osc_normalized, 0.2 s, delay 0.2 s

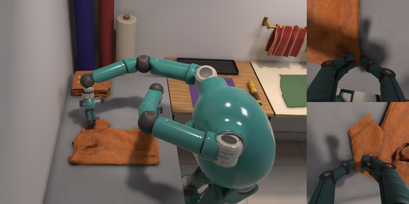R 643 -197 20, -5 29 -95, -35 89 29, 15, tips 0 -15 145, 12 18 147, -12 16 147. L 320 -172 21, 1 12 -99, 1 -99 -12, 11, tips 0 15 146, 12 -14 147, -12 -12 147. Base. Camera 484 1099 1290, -9 -76 -65, -100 5 9

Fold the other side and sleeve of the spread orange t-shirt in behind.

[-0.001, -0.001, -0.008, 0.000, 0.000, 0.000, 0.99, 0.000, 0.010, -0.001, 0.000, -0.023, 0.001, 0.000, -0.028, -0.006, -0.002, 0.000, -0.005, 0.000, 0.000, 0.000, 1.00, 0.000, -0.019, 0.000, 0.000, 0.018, 0.000, 0.000, 0.022, -0.006, 0.000, 0.000, 0.000]
